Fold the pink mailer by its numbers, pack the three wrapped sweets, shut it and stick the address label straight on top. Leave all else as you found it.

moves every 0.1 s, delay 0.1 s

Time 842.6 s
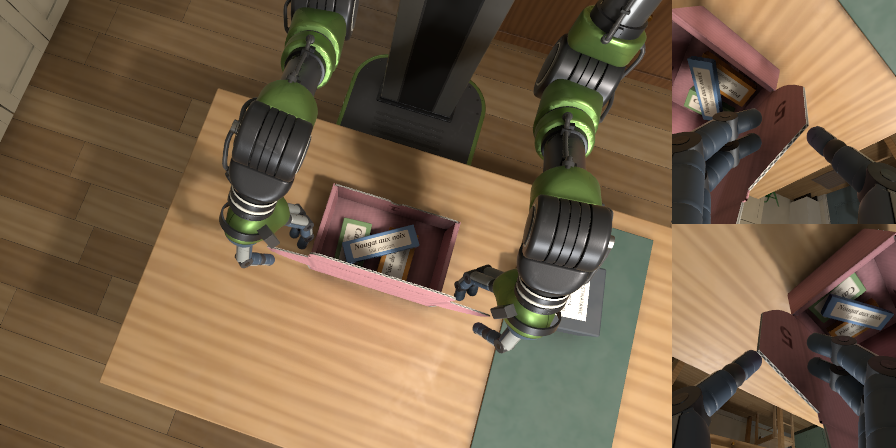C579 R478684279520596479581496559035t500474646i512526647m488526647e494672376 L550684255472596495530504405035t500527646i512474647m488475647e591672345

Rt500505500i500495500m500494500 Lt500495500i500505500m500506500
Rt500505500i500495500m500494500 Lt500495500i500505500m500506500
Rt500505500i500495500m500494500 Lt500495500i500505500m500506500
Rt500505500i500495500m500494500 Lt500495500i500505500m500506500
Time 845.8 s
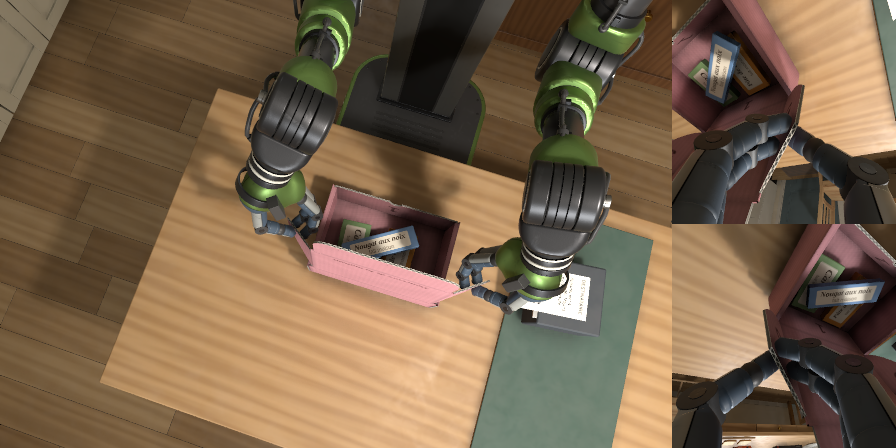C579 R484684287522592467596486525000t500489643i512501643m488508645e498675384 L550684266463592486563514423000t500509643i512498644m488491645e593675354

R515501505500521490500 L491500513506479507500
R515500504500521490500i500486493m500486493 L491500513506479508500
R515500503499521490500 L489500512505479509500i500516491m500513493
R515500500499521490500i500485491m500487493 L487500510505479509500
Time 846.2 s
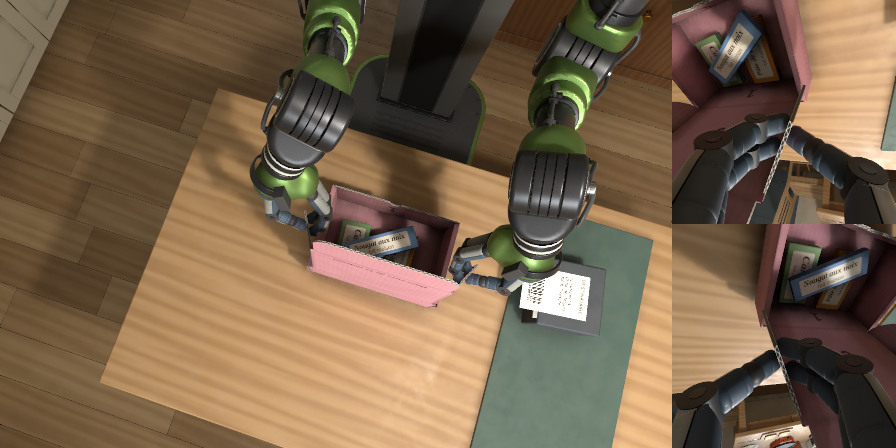C579 R489685289523589461597475499000t500489643i512502644m488506645e499675384 L547685270459589482579525444000t500509643i512497645m488492645e593675355

R515499494498521491500 L484498505504479509500
R515497490496520492500 L482497501501480508500
R513500497491517496500i500483490m500489494 L487500505495483508500i500518489m500511495
R512506509486513500500 L496505514489487508500
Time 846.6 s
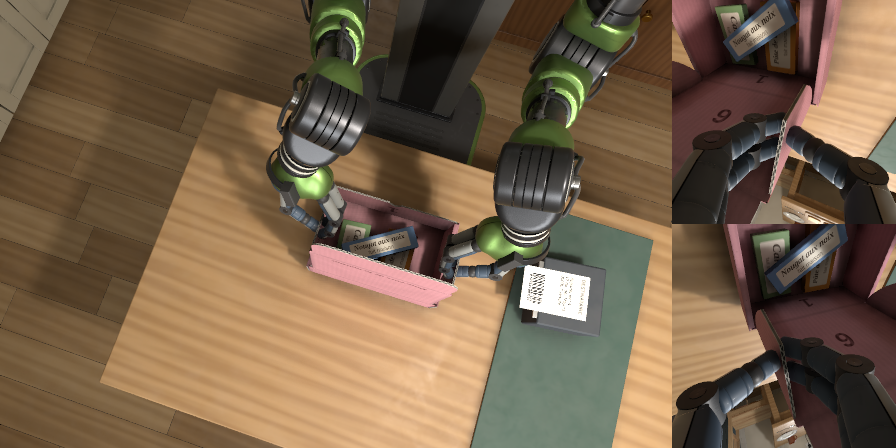C579 R493684287521586454591466478000t500489643i512503645m488505644e500675383 L543685271456586475587534464000t500509643i512496645m488493644e591675354

R511513523483510503500i500481489m500490495 L504513525484490508500
R512518531481509505500 L509518532481492508500
R511524533480508506500 L511524533480492507500
R510529531480508506500 L511528530480492507500i500520489m500510495
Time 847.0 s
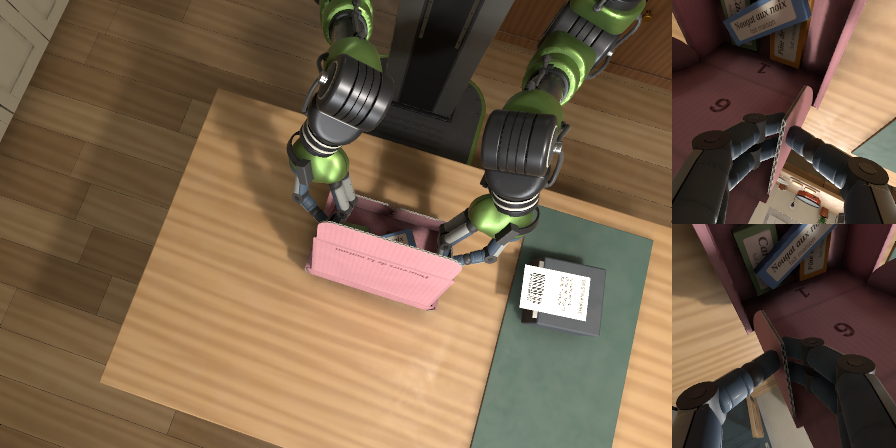C579 R496689293509574434588463470000t500490643i512503645m488505644e502679406 L544689278454574452588537472000t500509643i512496645m488493645e603679375

R508533526479508506500 L509532525480492507500
R506535521479508506500 L507534521480492507500
R505537518480508507500 L506537517480492507500
R504536514481507506500 L505536514481493506500t500484492i500519488m500513494
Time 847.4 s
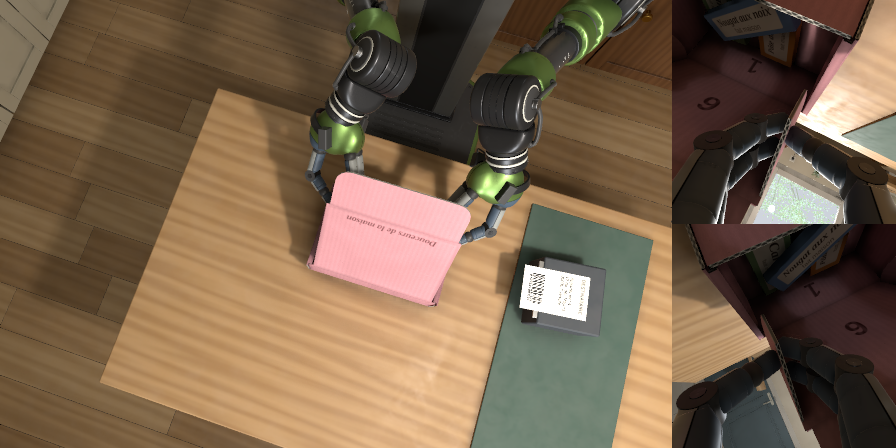C579 R498698301497558418588462471000t500490643i512502644m488507645e499679424 L547698286454558433589537472000t500509643i512497645m488491645e615678388

R503526509487505504500 L504526509487495504500
Rt500515493m500486493
hold
Ri500482488 L501502501
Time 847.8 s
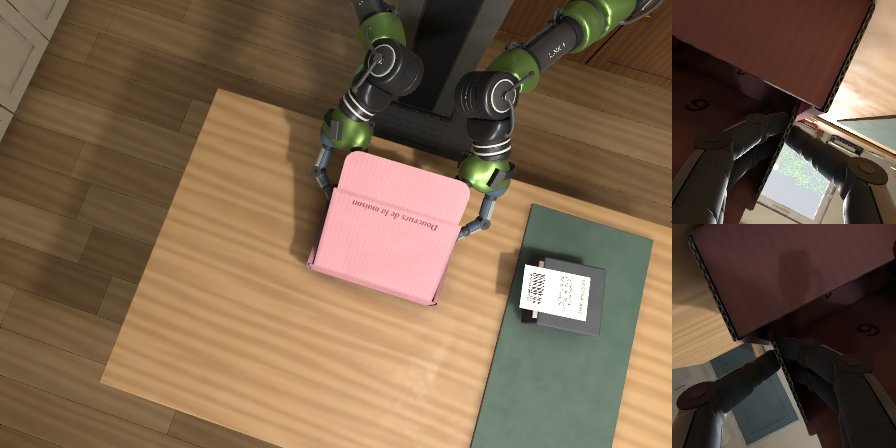C579 R499707305488542410588463471000t500490643i512502644m488507645e495677432 L548707289457542420588537471000t500508643i512497645m488490645e624677393

hold
Rt500511495i500486491m500490495
R500500501t500504499i500495498m500496499
R500500501500500500500t500499500i500501500m500501500
Rt500498500i500502500m500502500
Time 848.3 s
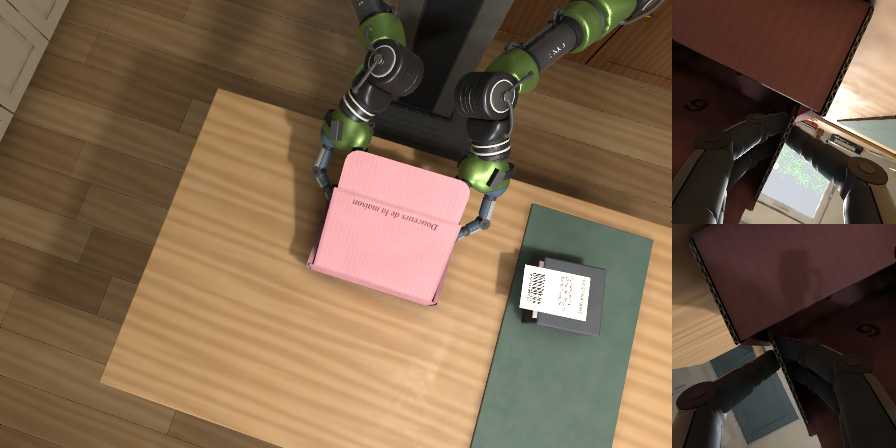C579 R499707305488542410588463471000t500489643i512502644m488508645e495677432 L548707289457542420588537471000t500508643i512497645m488490645e624676393

Rt500497500i500503500m500503500
Rt500496500i500504500m500504500 Lt500485493i500519487
Rt500485501i500519501m500514501
Rt500479501i500522502m500516501
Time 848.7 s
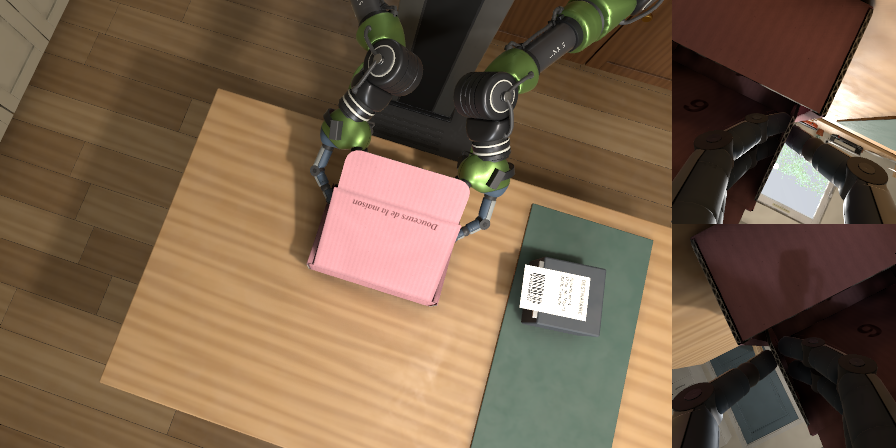C579 R499707305488542410588463471007t500485643i512506644m488512645e495677432 L548707289457542420588537471000t500509643i512497644m488490645e624676393

Rt500478501i500519502m500514501
Rt500492501i500511501
R500498502t500502501
R500491508501499498500t500507500i500503500
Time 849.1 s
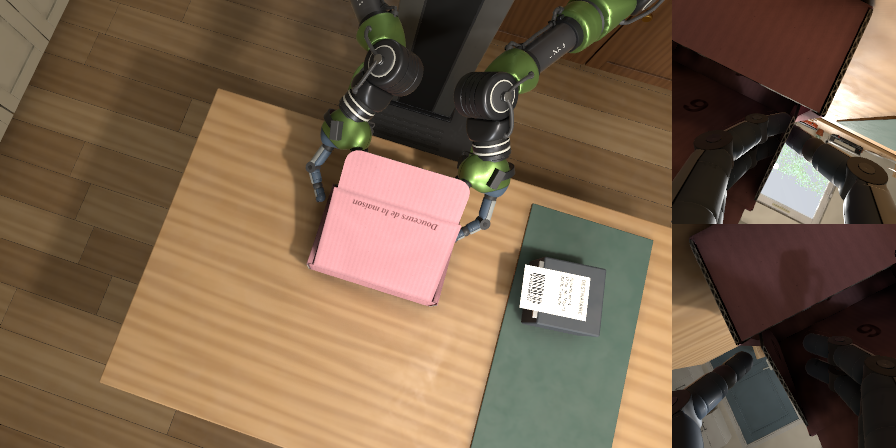C579 R499707305488542410588463471044t500464645i512525646m488526646e495677432 L548707289457542420588537471000t500509643i512498644m488490645e624676393

R500483516503498495500t500505500m500501500
R495478522506496491500
R487478526508495488500 Li500520487
R472482526512492486500
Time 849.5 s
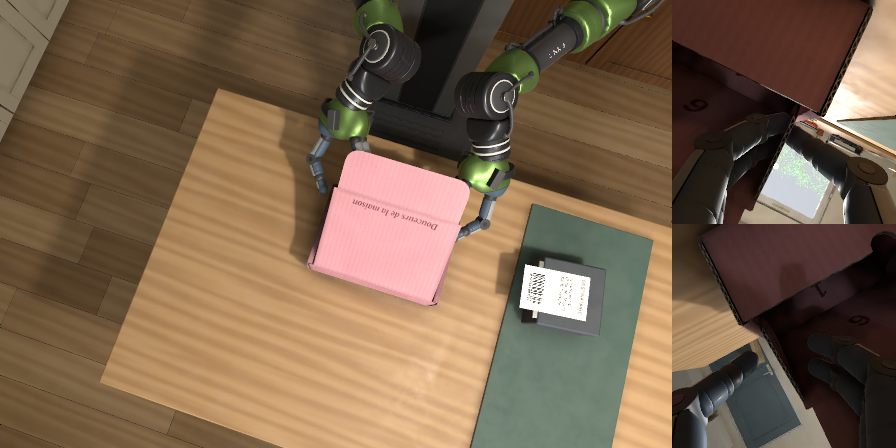C579 R498702310495547412586458472040t500471645i512528646m488527646e495675439 L548707289457542420588537471000t500509643i512498644m488490645e624676393

R461487525514490485500
R464490519512491488500
R480494511506494493500
R493498504
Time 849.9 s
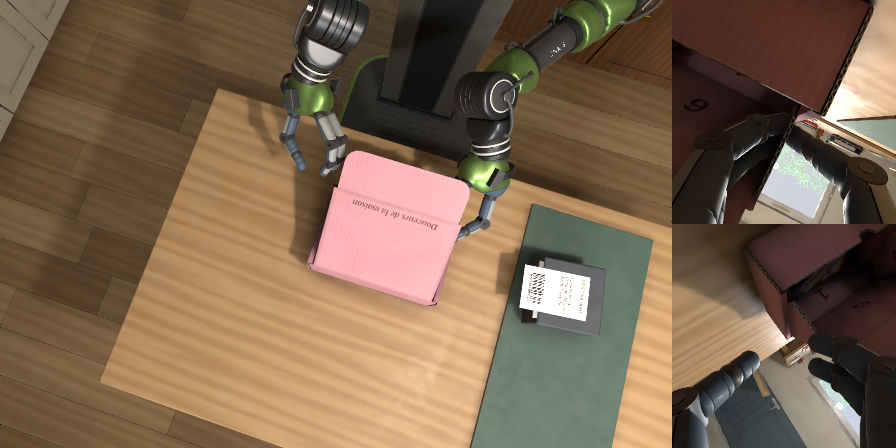C579 R487698318511558420581448474040t500471645i512528646m488528646e504675442 L548707289457542420588537471000t500509643i512498644m488490645e624677393

hold
hold
R501500500 Lt500485494i500521486
hold
R499499497503499500500t500494500i500506500m500506500
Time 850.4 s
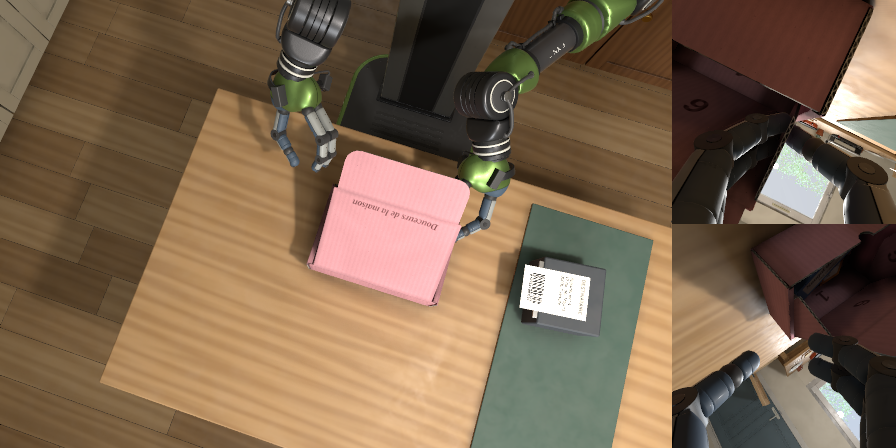C579 R486698319514559421581447475040t500471645i512528646m488528646e506675441 L548707289457542420588537471000t500509643i512498644m488490645e624676393

R494495487511494498500t500486500i500514500m500515500
R488490475520488497500t500478500i500522500m500522500
R484487467526483497500t500475500i500525500m500526500
R484487465528480498500
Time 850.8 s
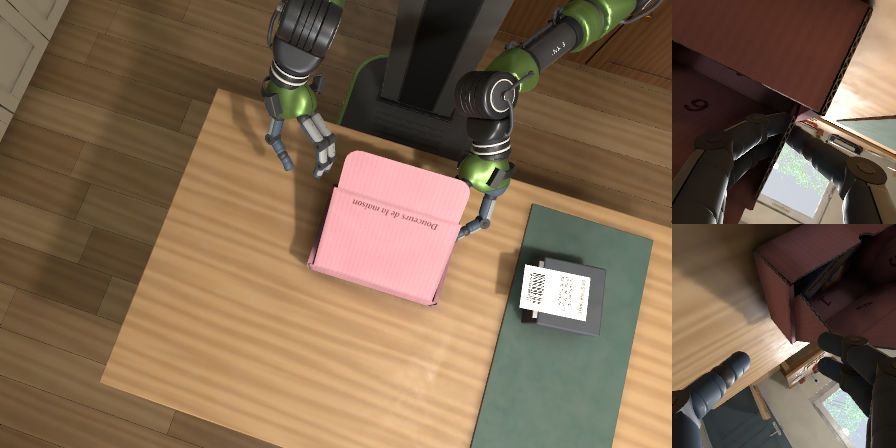C579 R483696314522570433582449474071t500455645i512543647m488543647e503679420 L548707289457542420588537471000t500509644i512498644m488490645e624677393

R485487466527479501500
R487488467524477503500t500496500
R488489469522476506500i500502500 L500500500500500501500
R489490469520474507500
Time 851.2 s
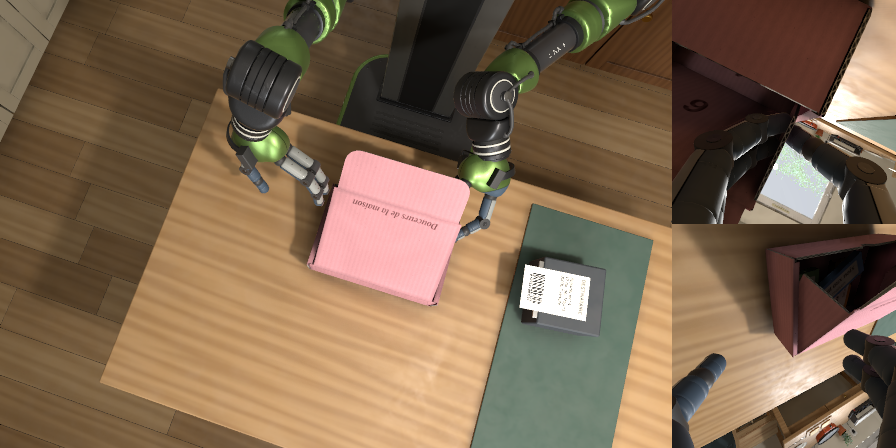C579 R479693303534586462588456480099t500441645i512557647m488558647e496677394 L548707289457542420589537471000t500509644i512498644m488490645e624676393

R490492471518473507500
R492493472518472507500 Li500521485
R493495476516472506500
R495496479513471505500
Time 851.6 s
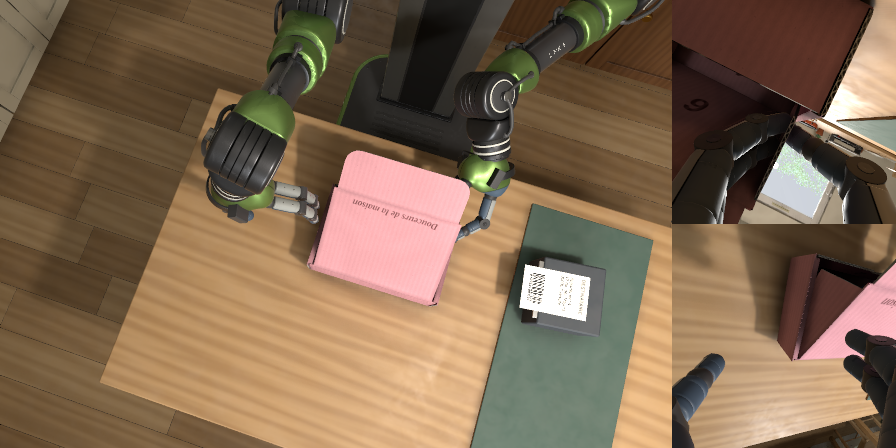C579 R475690293534594496594466501100t500441645i512558647m488558646e491669371 L548707289457541420588537471000t500509644i512498644m488490645e624676393

R501499483508469501500
R509501485504468497500
R519504485502469491500
R528506483503471487500
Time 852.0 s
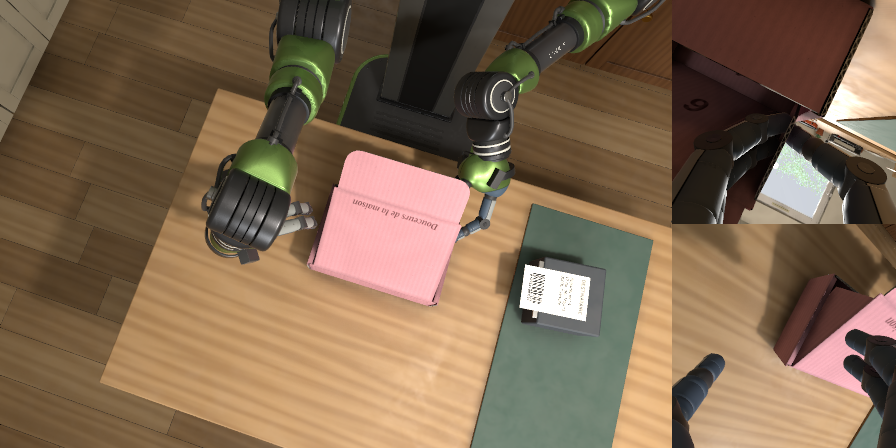C579 R474690286528594520588466533100t500441645i512558647m488558646e490662360 L548707289457541420588537471000t500509644i512498644m488490645e624676393

R536508481506472484500
R543510480508473483500
R548513479510475482500
R550517479510477483500 Lt500486493i500522484
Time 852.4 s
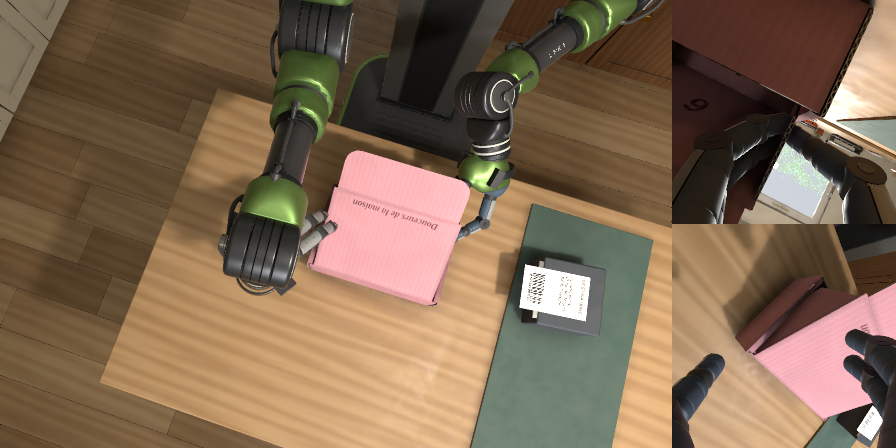C579 R489693279535584541560446559100t500441645i512558647m488558646e492654348 L548707289457541420588537471000t500509644i512498644m488490645e624676393

R546520484508483486500
R538521490505489490500
R527519499501495495500
R516516506498498499500
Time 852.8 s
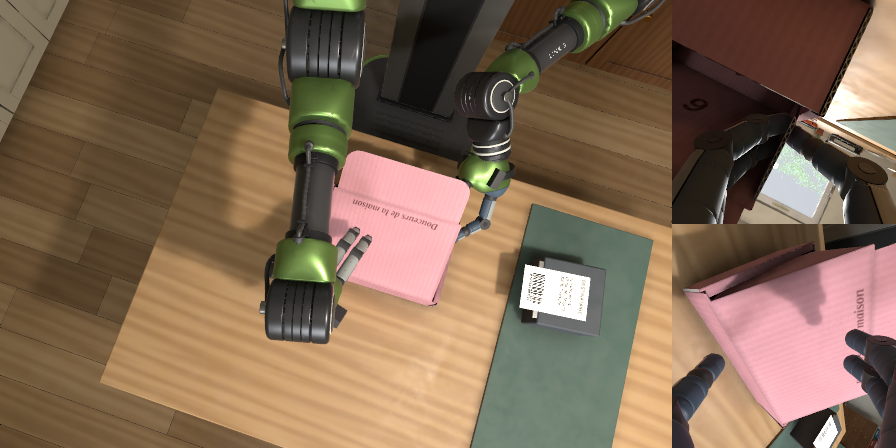C579 R504700274538573557537432563100t500441645i512558647m488558646e496644340 L548707289457541420588537471000t500509643i512498644m488490645e624676393

R510515512496501501500
R507513512
R505508509497501501500
hold
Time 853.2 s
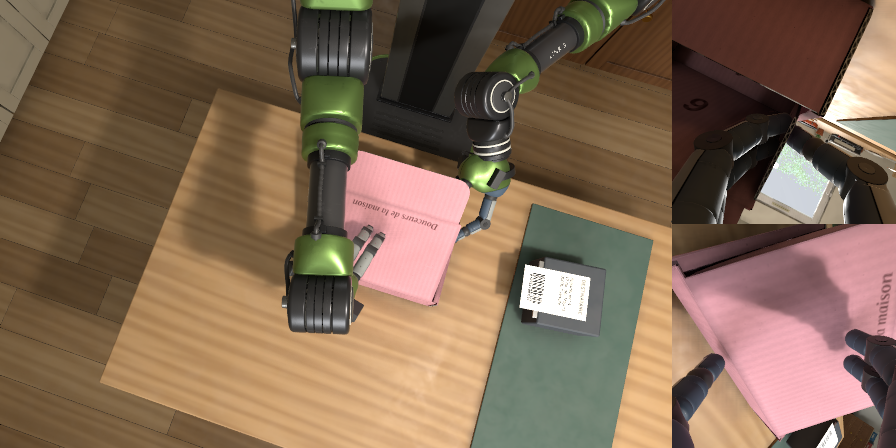C579 R508705277537575554537434565100t500441645i512558647m488558646e498651345 L548707289457541420588537471000t500509643i512498644m488490645e624676393

hold
Ri500499500
hold
Lt500490496i500516489m500509496
R501501502498501501500 Lt500497499i500505497m500503499
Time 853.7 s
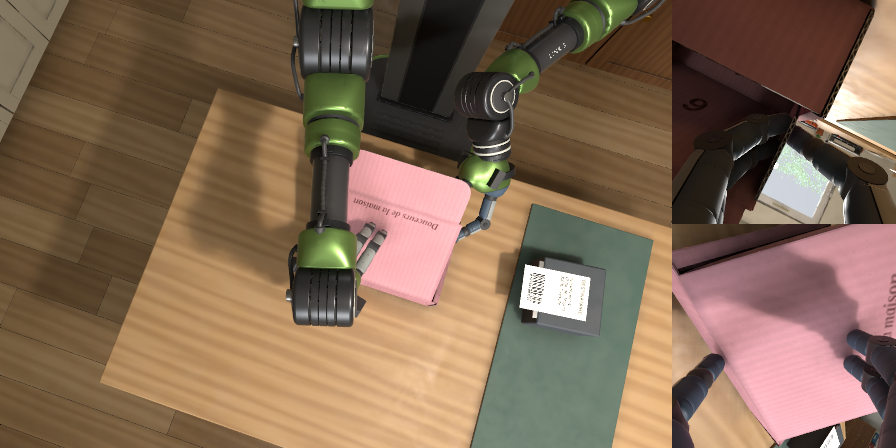C579 R509706277537576554538435566101t500440645i512559646m488558646e498651346 L548707289457541420588537471000t500509644i512498644m488490645e624676393

R501502503496501501500i500498500 L501498503501500500500t500501500i500499500m500499500
L505491509503501501500t500502500i500498500m500498500
Ri500497501 L510484514506502503500t500503500i500497500m500497500
R501500502 L519480516511504504500t500503499i500494500m500496500
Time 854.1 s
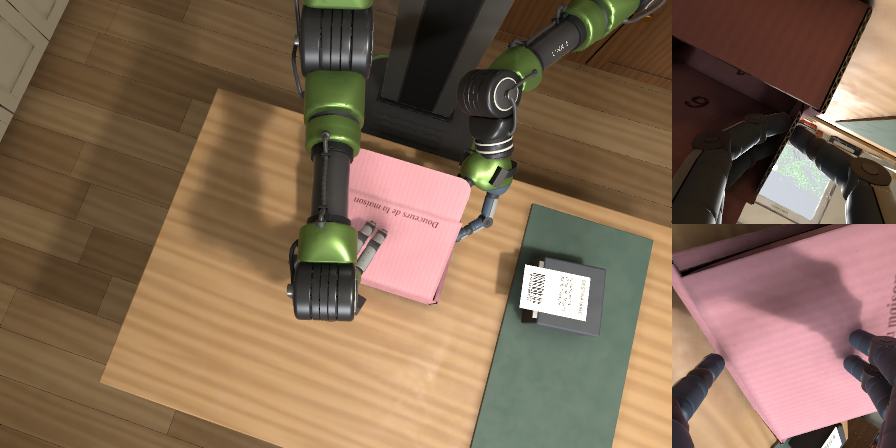C579 R509706277537578551538437568102t500440645i512561646m488558646e499653347 L549706290456543421588538472003t500512644i512496644m488488645e625676394

Ri500495501 L529482513515506505500t500514500i500479501m500485500
Ri500495501 L539485505518508504500t500515501i500476502m500482500
Ri500496501 L546488497520510504500i500481502m500482500
L537491495516509503500t500507501i500491501m500486500
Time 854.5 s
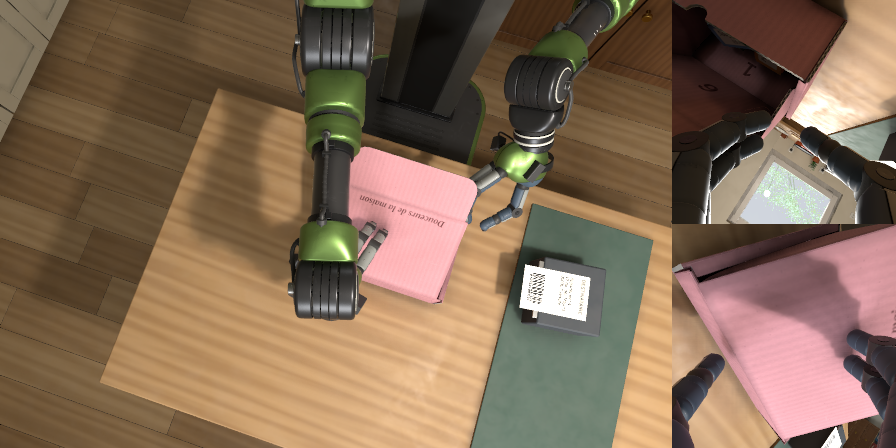C579 R509706278537578551539437568101t500440645i512559646m488558646e499653348 L562700294446556437583550474037t500526645i512475646m488470646e623674406

Ri500496501 L520495497t500503501m500497501
L506499500m500505500
Ri500495501 Lm500507500
Lm500506500
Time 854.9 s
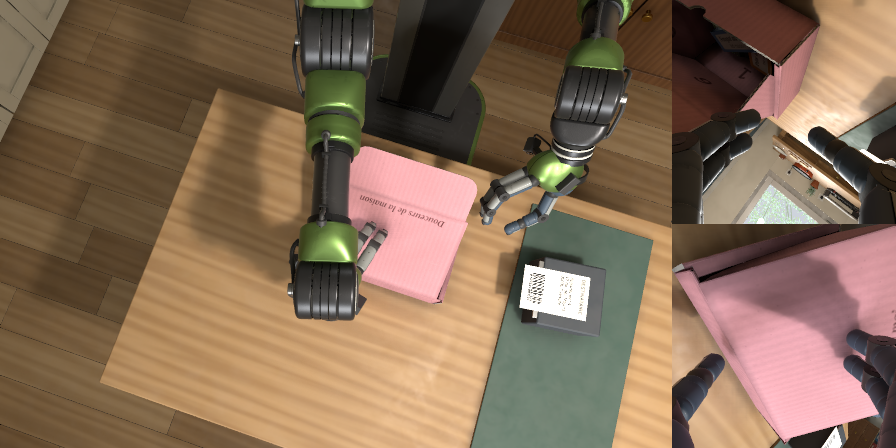C579 R509706277537578551539437568101t500440645i512559647m488558646e499653348 L567699293442560444580553474042t500529645i512472646m488468647e618674407

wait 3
L499500501
hold
hold
L500500501
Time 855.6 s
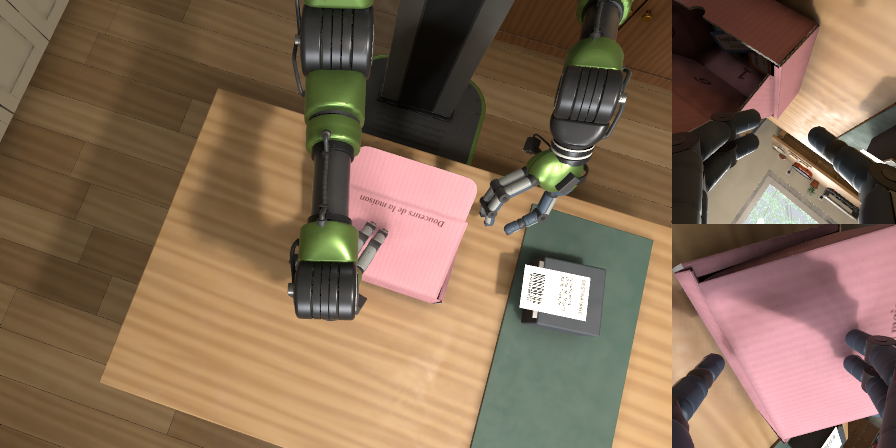C579 R509706278537578551539437568100t500440645i512558647m488558646e499653348 L567699293443560444581553474040t500529646i512472646m488472647e618674407

hold
Ri500495500
L500496502502503499500t500494500i500505500m500506500
L501487504508512497500t500488500i500511500m500512500
L501478506513522494500t500488500m500512500
L500472507515528491500t500488500i500511500m500512500
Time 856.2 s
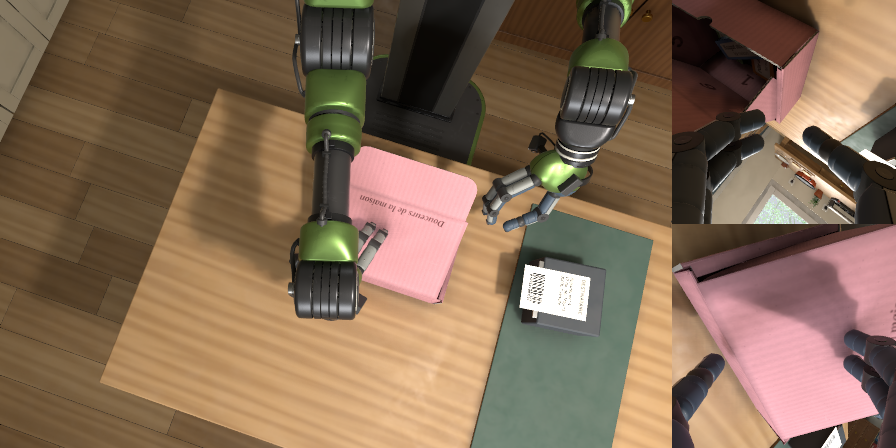C579 R509706278537578551539437568100t500440645i512557646m488558646e499653348 L567697294440564452580553470026t500522646i512478646m488479647e616675405

Ri500497501 L498471508514530489500t500495500i500504500m500505500
L497471510511531487500t500495500i500504500m500505500
Ri500497501 L495471512507532485500i500504500m500503500
Ri500497501 L493473513502532483500t500496498i500502499m500503499
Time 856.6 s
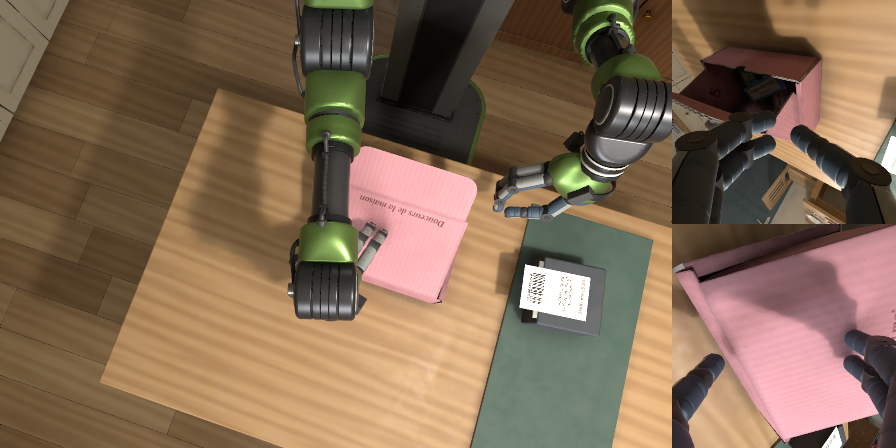C579 R509706277537578551539437568100t500440645i512558647m488558646e499653348 L567688297439578487572548450011t500514646i512485646m488487647e609679388

L491475514498531482500t500499500i500500501m500501500
L488479515495530482500t500498499i500501500m500502499
Ri500498501 L485483517493530483500t500495498i500504499m500505498
L480489520493531484500t500491496i500508497m500507497
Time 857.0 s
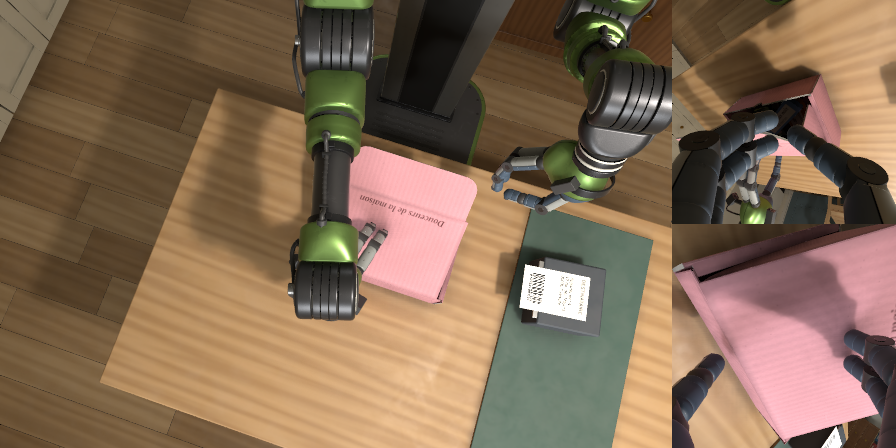C579 R509706277537578551539437568100t500440645i512557647m488558646e499653348 L564679302456590505556532424006t500511645i512487647m488489646e605679375

L473494524492531485500t500502501i500500501m500499501
L462498529490530488500i500499501
Ri500499500 L452501533487527493500
L447505535485523499500
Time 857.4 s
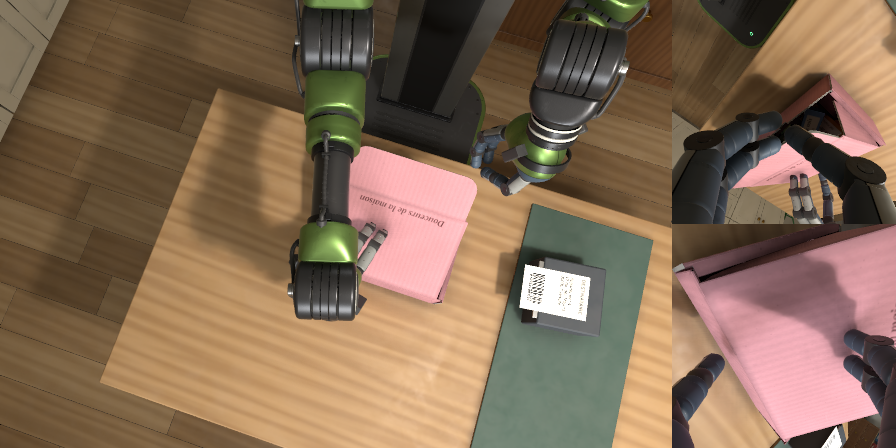C579 R509706277537578551539437568100t500440645i512557647m488558646e499653348 L551678312477597506524512404004t500511645i512489646m488490646e602679374

L445508534484518505500
L444510532484512511500
L449511528486507513500
L467508518492503510500
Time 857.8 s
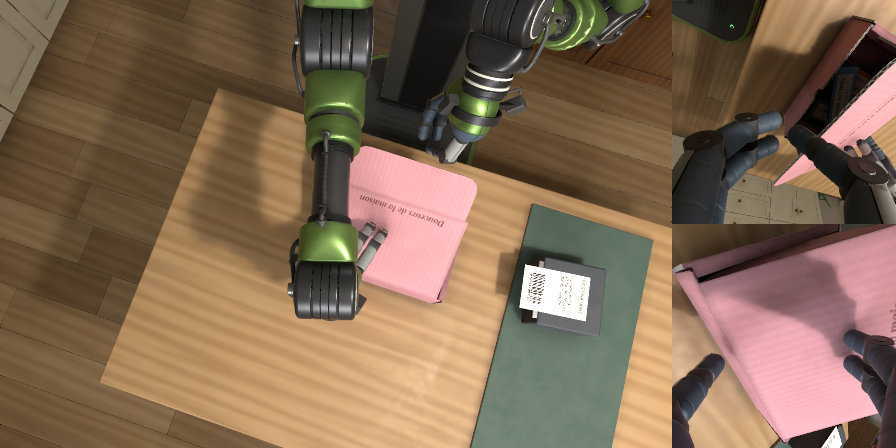C579 R509706278537578551539437568100t500440645i512557647m488558646e499653348 L531681323469595492506493400006t500512645i512489646m488489647e608679380

Ri500500499
hold
Ri500501500 L500500501500500501500
hold
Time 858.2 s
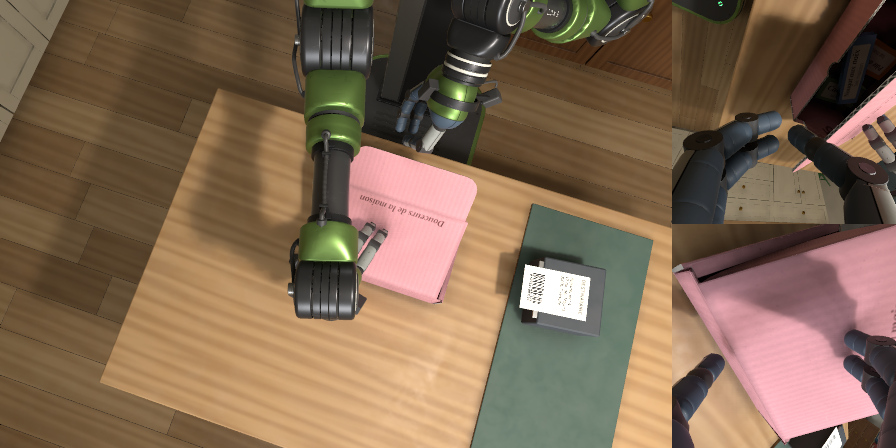C579 R509706278537578551539437568100t500440645i512557646m488558646e499653348 L527682325465593490505491401006t500512645i512489646m488489647e610679380

L499502500
R503499503501500500500 L496509498500501500500
R505498504503501499500 L495515496500502500500
R507498505504501499500i500501500 L496518498
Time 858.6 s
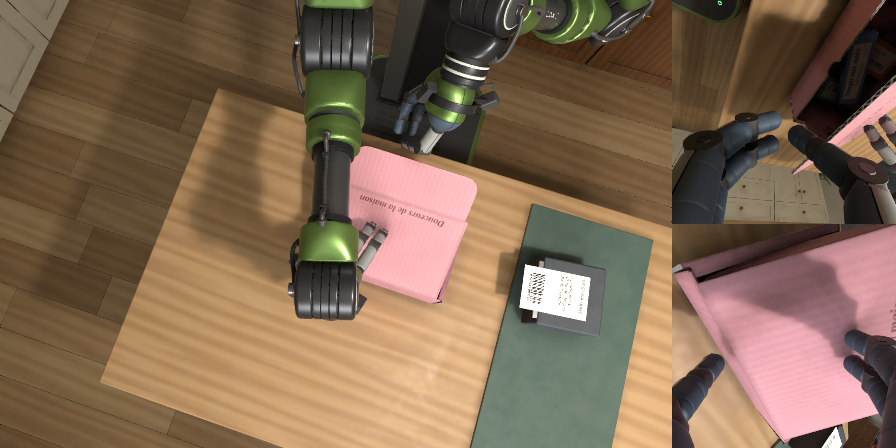C579 R510706278537577552539436567100t500440645i512558647m488558646e499653347 L526685324465593490504491401006t500512645i512489646m488489647e611679381

R506498504504500499500 L499518501
L501518504
L502517506
L502518505
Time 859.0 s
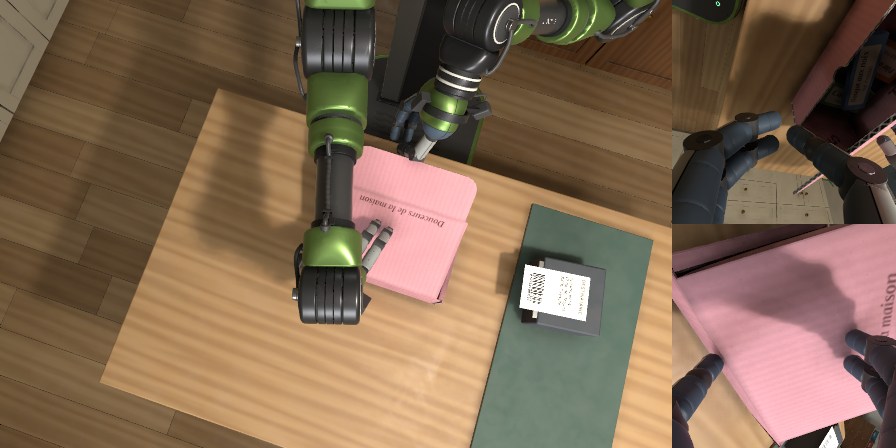C579 R511706279538575555538434564102t500439645i512558647m488558646e499652346 L526691325465593490503490401004t500510645i512489646m488489647e614679383

R500500502 L501519502
Rt500503501 L499519498t500503501
Rt500505501 L498519495
Rt500507502 L497520494t500506502
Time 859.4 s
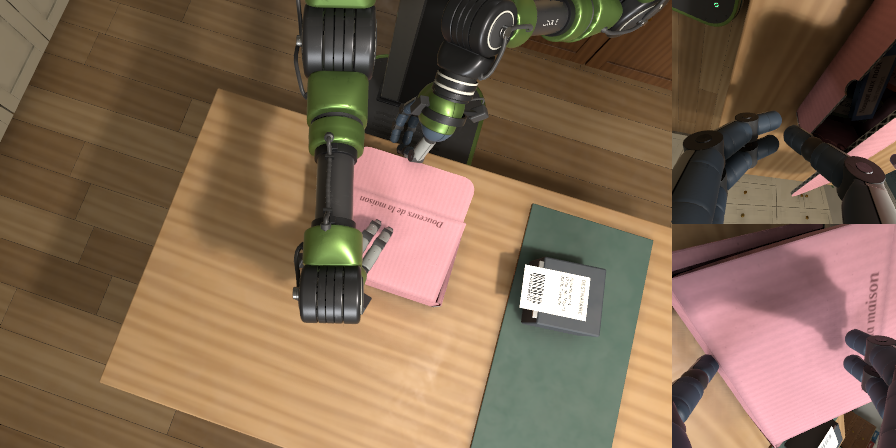C579 R511705279538575554538434565105t500435644i512558647m488558646e499652346 L526696325465593489504490401001t500508644i512489646m488489647e617678384

Rt500509502 L497522493
Rt500512503 L496524492502501500500t500510503
Rt500515503 L495524490504501499500t500512504
Rt500517503 L495521487508503498500t500513504
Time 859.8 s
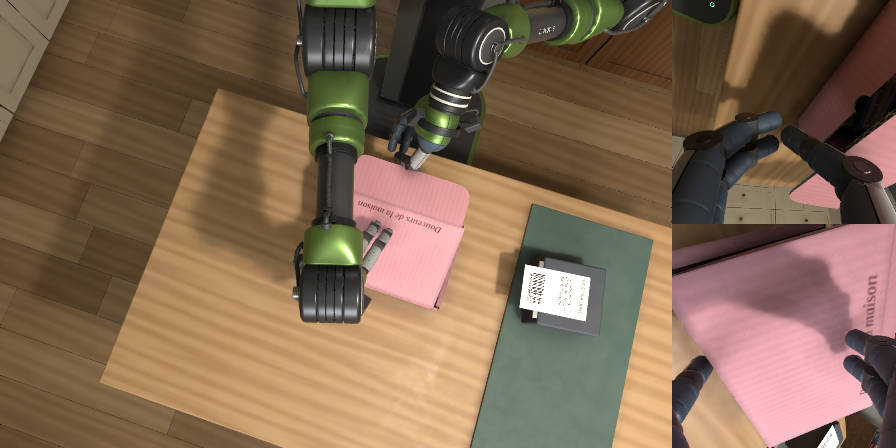C579 R511705278537576553538435566107t500434644i512559647m488558646e499652346 L526705323465593490504491400002t500509644i512489646m488489647e618678385

Rt500513503 L495514485511504496500t500511503
Rt500509503i500495501m500497501 L496504484515505495500
Rt500507502i500493501m500495501 L496498484516506494500
Rm500495501 L496497482513505496500
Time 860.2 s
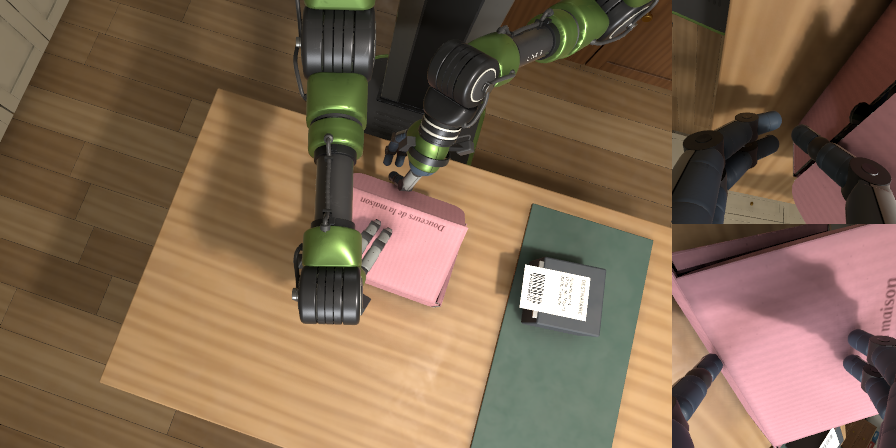C579 R511706279537575554538434565101t500439646i512559647m488556647e499652346 L524709318470595507498507400010t500516646i512489646m488489647e608679380

L495500482508503497500t500503501
L496501487t500501500
hold
Rt500505501 Lt500499499
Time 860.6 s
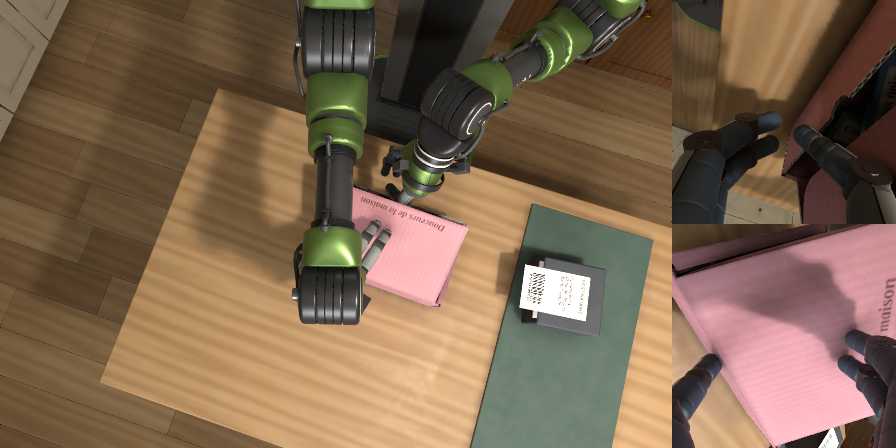C579 R511705278538575555538434564100t500439646i512558647m488553647e499652346 L523709314473595514496514401010t500516647i512489646m488489647e603679376

Ri500497501 Lt500499499
Rt500504501m500501500 Lt500498499
R502501504499501500500 L500500500
R502502505495502501500 L501504502t500499500
R503503507491502502500t500506501i500496501m500499500 L501507504
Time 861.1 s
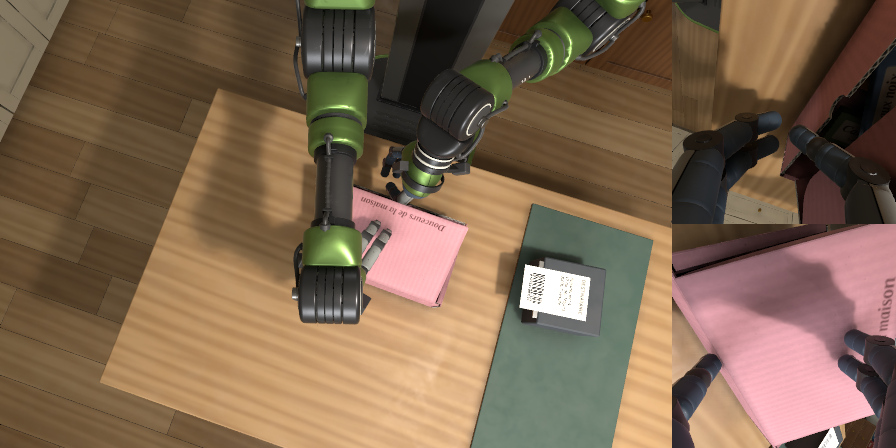C579 R511705279538575554539434565100t500438646i512557647m488554648e499652346 L523709314473595514496513401007t500513645i512489646m488489647e603679376

R504504508489503503500t500507501 L502509506
R505505508488503504500 L502509506t500501500
R505506507488504504500m500499500 L502508506
R504506506489503504500 L501506506
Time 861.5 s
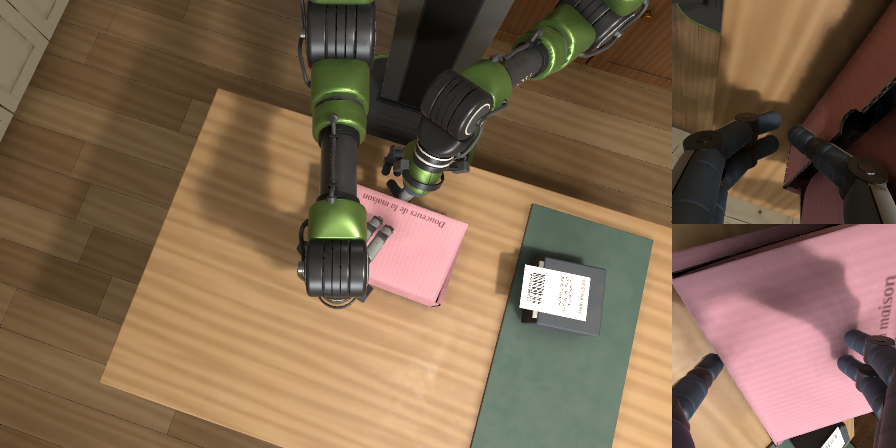C579 R512707280536583542543445572098t500440646i512557647m488553647e500659354 L524713316473595514497514401005t500512645i512489646m488489647e605679377

R503505505t500504500i500496500 L501503504500501500500
R502503504496501502500t500502500i500497500m500501499
R502503503t500501500i500498500m500502499
L499498499
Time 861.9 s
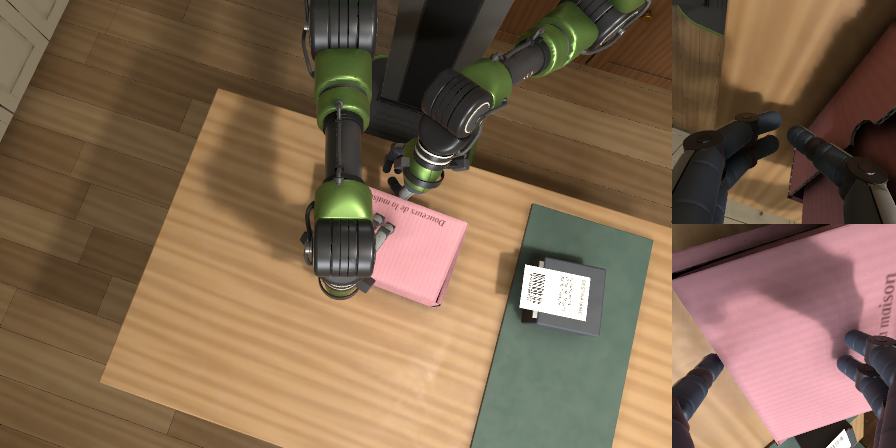C579 R512707281535587535546451574098t500440645i512557646m488553647e501663359 L525715317473595515496514401005t500511645i512489646m488489647e606679379

Rm500502500 Lt500502501
R502503503497501501500t500501500i500499501 L500497502t500503501
R503505505492503503500 L503496511
R505508506487504505500t500500501m500501500 L508493521500499500500
R505509507483505506500 L518484528499496497500
